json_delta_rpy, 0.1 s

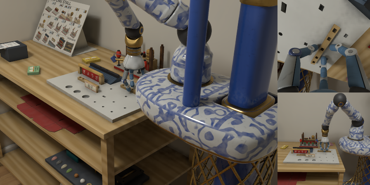R 369 -22 39, 0 0 -100, -4 -100 0, 37, tips 0 -26 147, 23 13 146, -23 13 147. Base. Camera -598 903 647, 64 -64 -43, -70 -72 1

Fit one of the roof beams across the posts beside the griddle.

{"arm": {"position": {"x": 0.1, "y": -0.9, "z": -3.0}}}
